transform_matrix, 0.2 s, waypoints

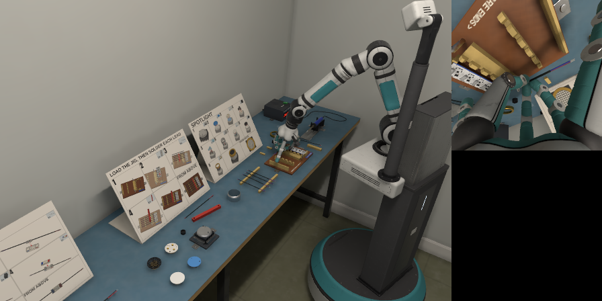R 455 293 60, 24 8 -97, 93 27 26, 6, tips 0 -6 145, 116 -38 125, 7 11 148, -9 11 149, -109 -35 131. Base. Camera -687 1547 1105, 66 -52 -53, -61 -79 1
matrix: -0.276 0.930 0.244 0.455 0.961 0.265 0.075 0.293 0.005 0.255 -0.967 0.060; gripper: 0.006; thumb: 0.000 -0.006 0.145; index: 0.116 -0.038 0.125; middle: 0.007 0.011 0.148; ring: -0.009 0.011 0.149; little: -0.109 -0.035 0.131
base: 0.000 0.000 0.000

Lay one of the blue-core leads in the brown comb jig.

matrix: -0.277 0.929 0.245 0.455 0.961 0.266 0.074 0.293 0.003 0.256 -0.967 0.060; gripper: 0.000; thumb: 0.000 -0.001 0.143; middle: 0.007 0.007 0.146; ring: -0.009 0.009 0.148; little: -0.111 -0.036 0.130
